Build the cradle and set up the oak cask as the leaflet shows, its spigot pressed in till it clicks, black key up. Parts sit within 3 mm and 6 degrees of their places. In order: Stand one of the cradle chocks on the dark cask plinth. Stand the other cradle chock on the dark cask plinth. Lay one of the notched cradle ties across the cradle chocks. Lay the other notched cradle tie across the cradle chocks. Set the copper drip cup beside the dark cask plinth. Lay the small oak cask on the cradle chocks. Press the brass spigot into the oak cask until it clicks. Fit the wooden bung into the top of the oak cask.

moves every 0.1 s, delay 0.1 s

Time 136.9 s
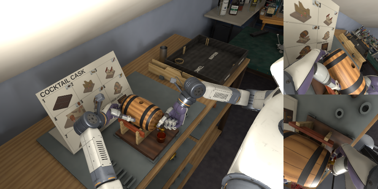C542 R519683408423529443518595525002t514535623i516559625m507545563r490543556l478542551e628672436 L485674419588542523536474411096t515512623i521392623m504391625r487392621l472396602e485672313

Li500505502m500505501
Rt504528487 Lm500506501
R498499501 L503500498r501502501
L504501497i501506501m501506501r500501500
R498499502 L505501496m501507501
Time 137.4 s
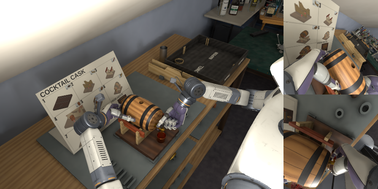C542 R519683408423529443518595524002t514535623i516559625m507545563r490543556l478542551e628672436 L485674419588542524537474411096t515512623i521392623m504391625r488392621l472396602e485672313

L506500496i500507502m501508502r500501500
R497499502 L507500496i500511504
Li499514505m500509502r500502501
Lm500511502r500503501
Li499516504
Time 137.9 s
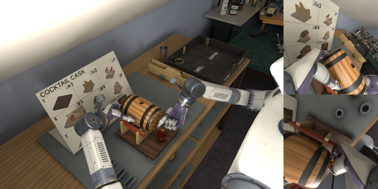C542 R519683408423529443518595524002t513535623i516559625m507545563r490543556l478542551e628672436 L486674418587542525538475411096t515512623i521392623m504391625r488392621l472396602e485672312

Li500516504m500512502r500503501
L506502497r500503501
L507502496m500511502
R496499503 L509502496i499515504m500511502
Rt507528488 L509503496
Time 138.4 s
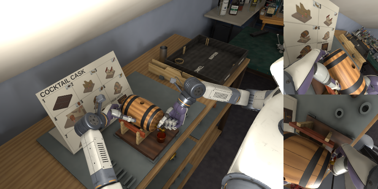C542 R519683408423529443518595524002t512535623i516559625m507545563r490543556l478542551e628672437 L486674418587542525538475411096t515512623i522394624m504392625r488393622l472396602e485673311

Lm500512502
R496499503501501500500
Lm499513502
hold
L507503498
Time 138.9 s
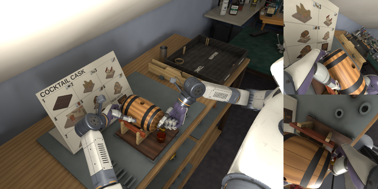C542 R519683408423530443519595525002t512535623i516559625m507545563r490543556l478542551e628672437 L486674418587543526538476411096t515512623i522393624m504392625r488393622l472396602e485673311

R496499502 L505503500
R497499501 L501503503
R498499501t508528487 L499503505m500513501
R499500500 L497502505i499513503m500511501r500499500
R500500500 L496502505
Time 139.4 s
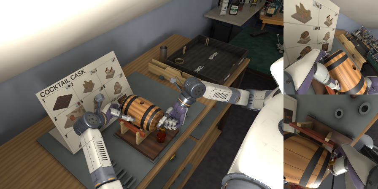C542 R519683408423530443518595525002t514535623i516559625m507545563r490543556l478542551e628672437 L484674420587542524537475411096t515512623i521401626m504400626r488395622l472396602e485671314

R500500499 L496501505i499508501m500504500
L497501503i499505501m500501500
Li499502500m500495499
Li500501500m500491499
Li500499500m500491499
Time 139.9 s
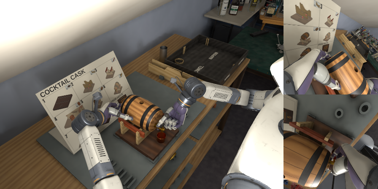C542 R519683408423530444518595525002t515534623i516558625m507545563r490543556l478542551e628672437 L483675421588542523536474410095t515512623i520405627m504399626r488394622l472396602e484670316

Li500501500
Li501500500
R501500500 Li501499499
Li500499500
Li500495499
Li500492498
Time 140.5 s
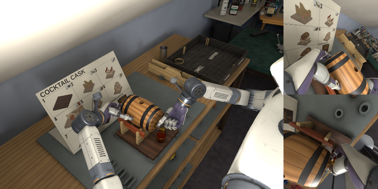C542 R519683408423530444518595525002t515534623i516558625m507545563r490543556l478542551e628672437 L483675421588542523536474410096t515512623i521402626m504394625r488394622l472396602e484670316

Li501492498
hold
hold
hold
Rt504525490i504474488 L493496498
R500500500t502511497i502489496 L484492495
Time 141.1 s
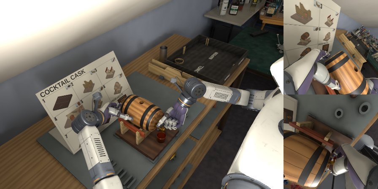C542 R519683408423530444518595525003t515534623i516558625m507545563r490543556l478542551e628672437 L483675421588542523536474410096t515512623i521394624m504394625r488394622l472396602e484669316

Rt500499500i500501500 L475487491501499501500
Rt500497500i499503500 L472485486502499503500
Rt500496500i499504500 L477485476504498508500
R501500500t500486500i499514500m500498503r500500503l500499503 L487487467506498514500
R507497504t500485500i499514500m500498505r500499503 L495489462507497517500
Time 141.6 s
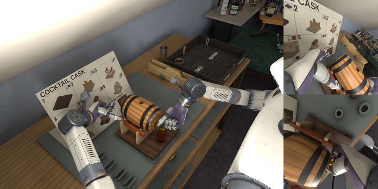C542 R519683408423530444518595525009t515530624i516562625m507545563r490543556l478542551e628672437 L471668413584548527540480410096t515512623i521394624m504394625r488394622l472396602e479667308

R513495509t500490501m500499509r500498507l501498506 L499490462507497517500
R521494517502500502500m500500506r500499504 L501491462507497516500
R525494523504499504500m500501505r500499503l500500503 L500491463508497516500
R523498524508499508500t500501500m500500503r500500502l500500502 L500492463508498517500
R519503524512499511500 L500492462507498517500
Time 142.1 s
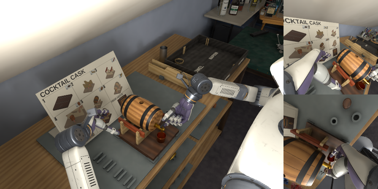C542 R528681415422529444515595529027t515517625i515575625m507543572r490541562l478540557e643665438 L469664394564566539547506412096t515512623i521394624m504394625r488394622l472396602e480673285

R516506522514499511500r500500502 L500492462507497517500
R515507522515500510500r500500502l500500501 L500492463508497516500
R515507522516500510500 L501493462508497517500
R514506521517500509500 L501493462507497517500
R514506521518500507500r500500501 L501493462507497517500
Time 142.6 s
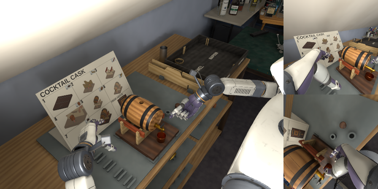C542 R536684427418528451497585553026t515518625i515575625m507543574r490541565l478540559e660655435 L468660375539576552546533418096t515512623i521394624m504394625r488394622l472396602e487674261

R514506521518501506500 L500493463507498516500
R514506521518501504500 L500494466507498515500
R513506520518501503500e515490493 L500495470506498514500
R513505519519501502500e513495491 L500496476505498511500
R513505519519502500500e512501489 L500497482504499508500
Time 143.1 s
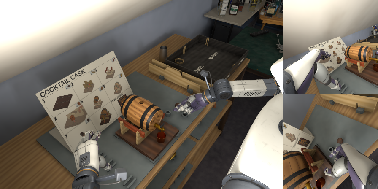C542 R543687438415536462491562578026t515518625i515575625m507543574r490541566l478540559e669648431 L467657358515576563537555425096t515512623i521394624m504394625r488394622l472396602e499673242

R512505518518502499500e510505487 L500499490502499504500
R512505518518502498500e509507486
R512505518519502497500e508508487
R511505518518501496500e506509488
R510504517518501495500e504509489
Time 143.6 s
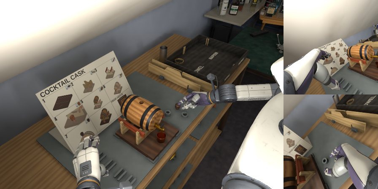C542 R550690448416549478495533594026t515518625i515575625m507543574r490541566l478540559e674651425 L467656354510575565535559427096t515512623i521394624m504394625r488394622l472396602e502673240

R510504516517501494500e503509490
R510504514516501494500e503507492
R509504513514501494500e502505494
R507503511512501495500e501504496
R505502508509501496500
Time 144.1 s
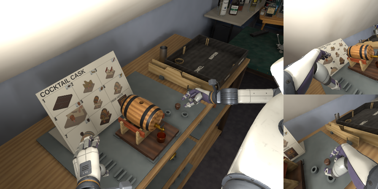C542 R555692456422562495498506600026t515518625i515575625m507543574r490541566l478540559e675653422 L467656354510575565535559427096t515512623i521394624m504394625r488394622l472396602e502673240

hold
hold
R500500500500500500500
hold
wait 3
R493506500
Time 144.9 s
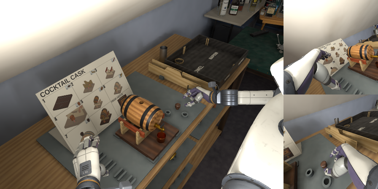C542 R556693458423564499498500600026t515518625i515575625m507543574r490541566l478540559e675654421 L467656354510575565535559427096t515512623i521394624m504394625r488394622l472396602e501673240

R487511500
R483513500
R483514499
R485512499
R490508499
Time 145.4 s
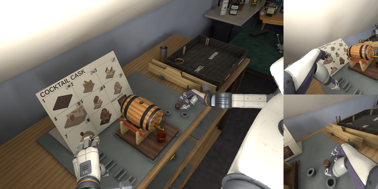C542 R549698458423564499498500600026t515518625i515575625m507543574r490541566l478540559e668664421 L467656354510575565535558427096t515512623i521394624m504394625r488394622l472396602e501673240

R495504500
hold
hold
hold
Rt500505500i500495500
hold
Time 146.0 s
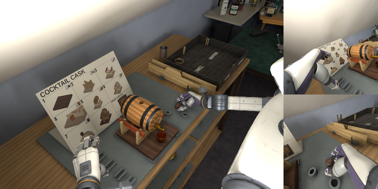C542 R547700458423564499498500600025t515519625i515574625m507543574r490541566l478540559e666666421 L467656354510575565535559427096t515512623i521394624m504394625r488394622l472396602e501673240

Rt500505500i500495500
Rt500505500i500495500
Rt500505500i500495500
Rt500505500i500495500
Rt500505500i500495500
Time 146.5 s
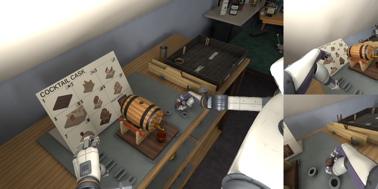C542 R547700458423564499498500600014t515526625i515567626m507543574r490541566l478540559e666666421 L467656354510575565535558427096t515512623i521394624m504394625r488394622l472396602e501673240

Rt500506498i500493498
Rt501520493i502480493m500500498r500500498l501500498
Rt503532487i505469486m500500497r500500497
Rt504535485i507467484m500500497l501500497
Rt504535485i506466484m500500497r500500497
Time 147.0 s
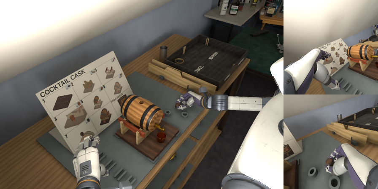C542 R547700458423564499498500600010t515529624i516565625m507543571r490541563l479540557e666666421 L467656354510575565535559427096t515512623i521394624m504394625r488394622l472396602e502673240

Rm500500497r500500497l500500498
Rm500500497l500500498
Rm500500497r500500497l500501498
R499498500
R499491499m500500497r499500497l500501498
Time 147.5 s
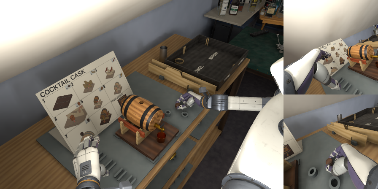C542 R547700458423564499498500600010t515529624i516565625m507543567r491540559l479540554e666666421 L467656354510575565535559427096t515512623i521394624m504394625r488394622l472396602e501673240

R498481498501499500500e501488511
R493472495501496500500
R486465490500492500500m500501498r500501499l500501498
R477462484500488500500
R471459480500484500500
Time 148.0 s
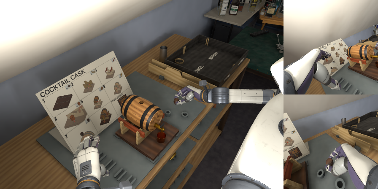C542 R542685454424564491488499599010t515529624i516565625m507544564r490541557l478542551e664658430 L467656354510575565535559427096t515512623i521394624m504394625r488394622l472396602e501673240

R467459477500482500500t505534485m500501499r500501499
R466460476500482500500
R464461475500481500500
R464463475500480500500
R463464474500480500500
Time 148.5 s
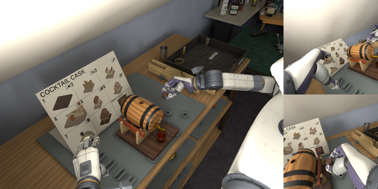C542 R524665440431564468457499590011t515529624i516565625m507545563r490542556l478542551e649654442 L467656354510575565535558427096t515512623i521394624m504394625r488394622l472396602e501673240

R462466473500480500500
R461469473499480500500
R462472474499480500500
R466478476500482500500
R472486480500485500500
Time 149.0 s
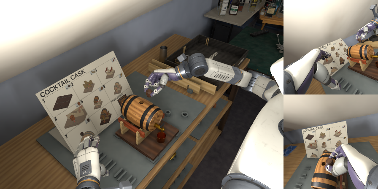C542 R505650426446565446429500570011t515529624i516565625m507545563r490542556l478542551e623656449 L467656354510575565535558427096t515512623i521394624m504394625r488394622l472396602e501673240

R482500487500491500500
R491511494500496501500
R498511498
R500505500
R500501500500500500500
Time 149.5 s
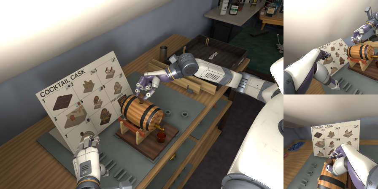C542 R500652423451564441423499563011t515529624i516565625m507545563r490542556l478542551e617657448 L467656354510575565535558427096t515512623i521394624m504394625r488394622l472396602e501673240

R500500500
hold
Rt506534485r500501499
hold
hold
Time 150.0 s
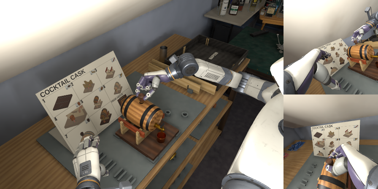C542 R500652423451564441423500563011t516529624i516565625m507545563r490543556l478542551e617657448 L467656354510575565535559427096t515512623i521394624m504394625r488394622l472396602e501673240

hold
R500502500501500498500
R500505500502500497500
R500505500501500497500
R500505500e501497501
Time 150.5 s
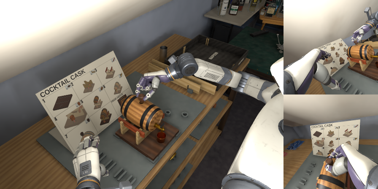C542 R500653423453567442423501563011t517529624i516565625m507545563r490543556l478542551e617657449 L467656354510575565535558427096t515512623i521394624m504394625r488394622l472396602e501673240

R500505500
R500505500
R500506500
R500505500
R500506500
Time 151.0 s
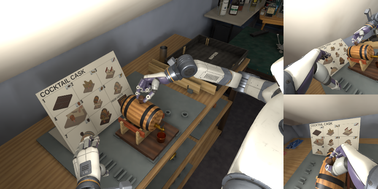C542 R500655423453567442423501563011t518529624i516565625m507545563r490543556l478542551e618657448 L467656354510575565535559427096t515512623i521394624m504394625r488394622l472396602e502673240

R500507500
R500500500500500500500
Rt499533486
hold
hold
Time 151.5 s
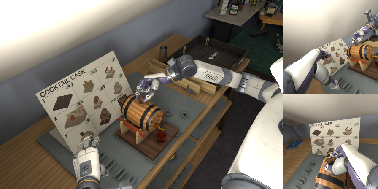C542 R500656423453566442423501563010t520530624i516565625m507545563r490543556l478542551e618657448 L467656354510575565535558427096t515512623i521394624m504394625r488394622l472396602e502673240

hold
hold
R500496499502500500500t498531487i505468485
R500493499504500501500t496523492i503475490m500500499r499501499
R501493499505500502500t496515495i502483494l500501499
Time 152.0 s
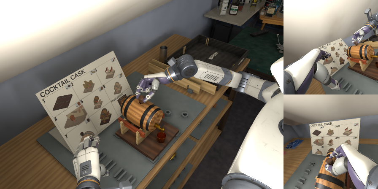C542 R500654423453568444423499563011t518529624i515565625m507545562r490543555l478542551e617656449 L467656354510575565535558427096t515512623i521394624m504394625r488394622l472396602e502673240

R501497499505500502500t498515496i503483495
hold
Ri503484495m500500501r500500501l501499501
hold
hold
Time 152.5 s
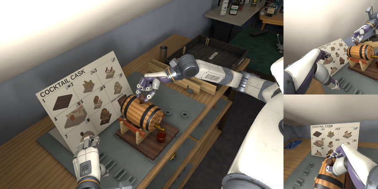C542 R501653422452569447423495563012t514527624i516564625m507545562r490543556l478542551e617656449 L467656354510575565535559427096t515512623i521394624m504394625r488394622l472396602e502673240

hold
Rt502518495
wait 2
R500500500499500499500
R498500500496500498500
R498500501495500498500
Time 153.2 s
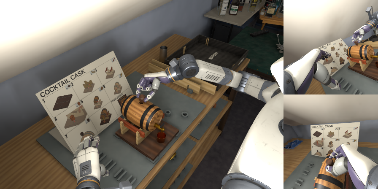C542 R501653422452569446423496563012t514528624i516564625m507545563r490543556l478542551e617656449 L467656354510575565535559427096t515512623i521394624m504394625r488394622l472396602e502673240

R499503501
R500504501
R500505500
R500505500
R500505500
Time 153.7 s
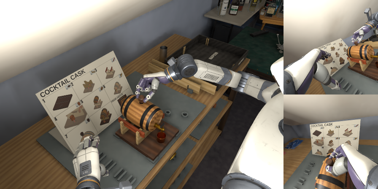C542 R500655423453568443423500563012t515528624i516564625m507545563r490543556l478542551e617657448 L467656354510575565535559427096t515512623i521394624m504394625r488394622l472396602e502673240

R500506500t503519494i502483494
R500507500t503523493i503479493
R500500501500500500500t502528490i504474490
Rt501529489i504472488
hold
